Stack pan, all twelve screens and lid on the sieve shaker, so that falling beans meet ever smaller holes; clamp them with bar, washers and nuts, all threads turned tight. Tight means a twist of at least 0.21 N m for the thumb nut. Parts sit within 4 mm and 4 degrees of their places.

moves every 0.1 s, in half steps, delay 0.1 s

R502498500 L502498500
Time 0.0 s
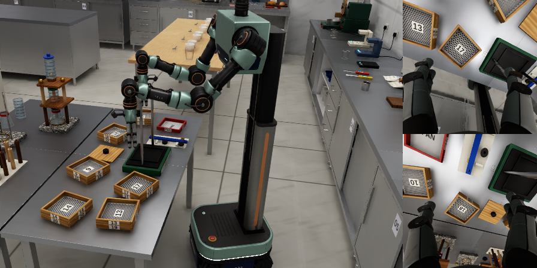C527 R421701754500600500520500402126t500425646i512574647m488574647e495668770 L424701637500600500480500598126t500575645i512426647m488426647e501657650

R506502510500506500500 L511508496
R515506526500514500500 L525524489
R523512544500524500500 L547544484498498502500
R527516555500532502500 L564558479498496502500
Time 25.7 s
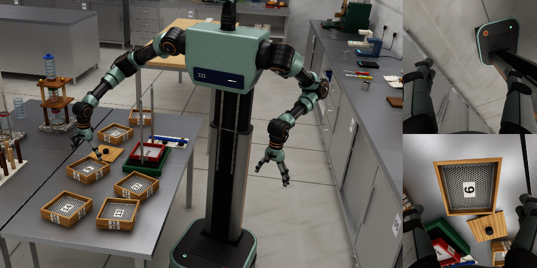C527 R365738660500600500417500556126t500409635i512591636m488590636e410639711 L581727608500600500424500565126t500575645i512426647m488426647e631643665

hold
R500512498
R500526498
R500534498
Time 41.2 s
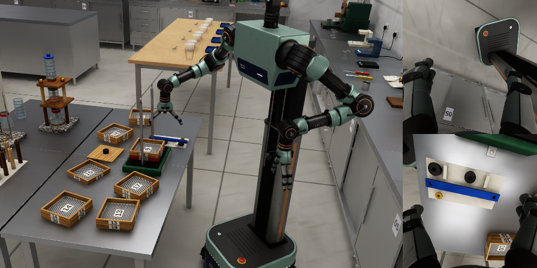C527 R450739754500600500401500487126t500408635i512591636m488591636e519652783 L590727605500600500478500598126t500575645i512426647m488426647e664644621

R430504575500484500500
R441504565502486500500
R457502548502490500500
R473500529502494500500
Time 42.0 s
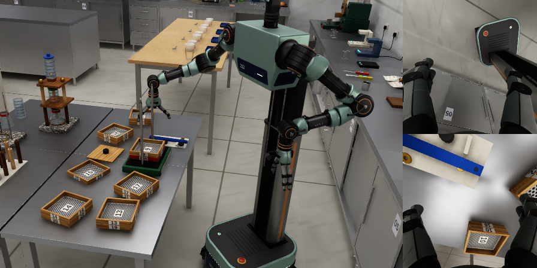C527 R434740772500600500403500475126t500408635i512591636m488591636e507652777 L590727605500600500478500598126t500575645i512426647m488426647e664644621

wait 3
R500498500
hold
R500498498
hold
R500498498
hold
B502498498
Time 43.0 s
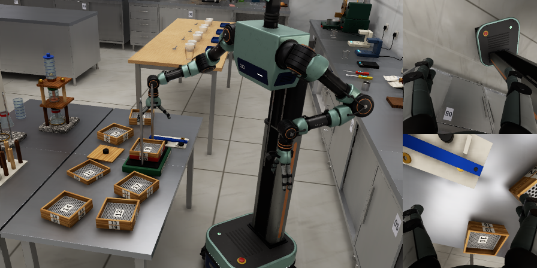C527 R434740772500600501403500475126t500408635i512591636m488591636e507652777 L590727605500600500478500598126t500575645i512426647m488426647e664644621

B509490492
B519480483
B529469474
B536462468
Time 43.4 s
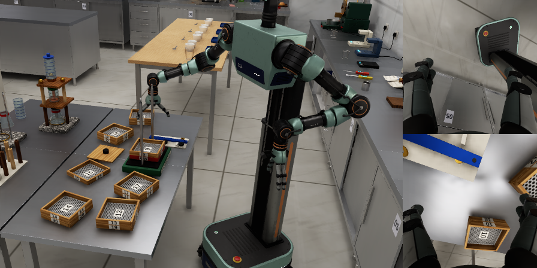C527 R432739778499600501402500478126t500408635i512591636m488591636e504652780 L582727607499600500481500598126t500575645i512426647m488426647e657643621

B541456465
B542454463
B541455462
B536461466
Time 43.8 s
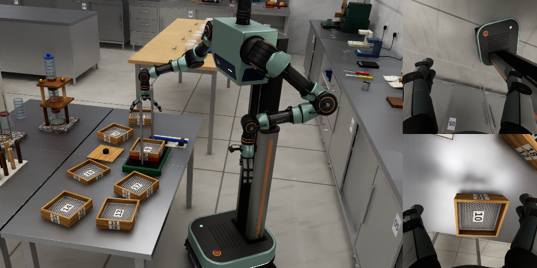C527 R417741803501600501401501489126t500408635i512591636m488591636e492652796 L548727617500600500492500600126t500575645i512426647m488426647e628644622

B531467472
B524474479
B514485487
hold
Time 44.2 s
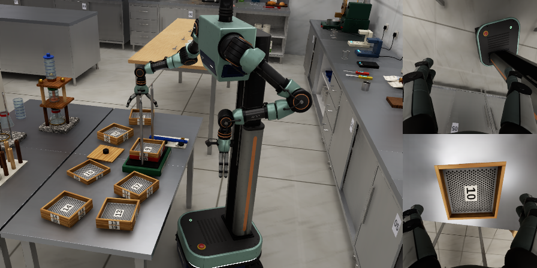C527 R409741822501600500400501497126t500408635i512591636m488591636e483652810 L526727626500600500500500600126t500575645i512426647m488426647e604643625

hold
hold
hold
hold
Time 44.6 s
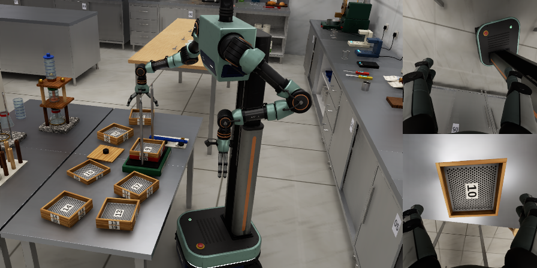C527 R411740822500600501400500497126t500408635i512591636m488591636e483652812 L527727626500600500500500600126t500575645i512426647m488426647e602643625

hold
hold
hold
hold
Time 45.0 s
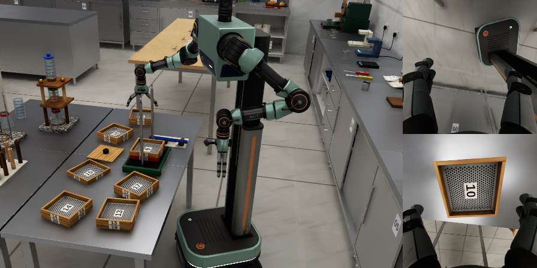C527 R410741823501600500400501497126t500408635i512591636m488591636e483652811 L526727627500600500500500600126t500575645i512426647m488426647e601644626

hold
R500514498
R498532500
R498540500
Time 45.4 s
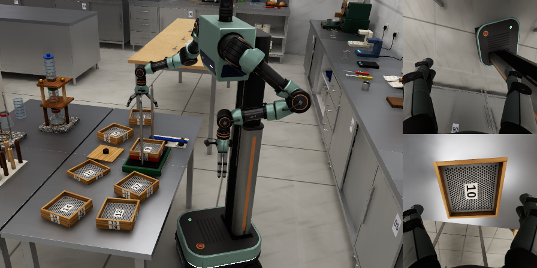C527 R410743822500600500400500497126t500408635i512591636m488591636e482653811 L526727626500600500500500600126t500575645i512426647m488426647e601644626

R498540500
R498540498
R498540498500498502500
R500536498
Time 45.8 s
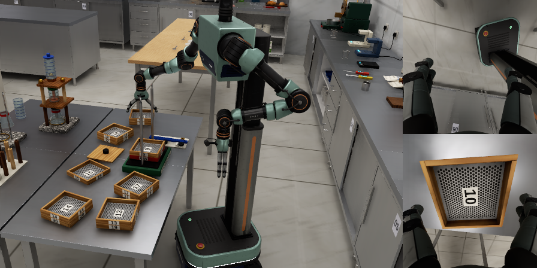C527 R409752822500600500400500497126t500408635i512591636m488591636e478657804 L526727626500600500500500600126t500575645i512426647m488426647e601644626

R502532498
R502518498
hold
R500498500
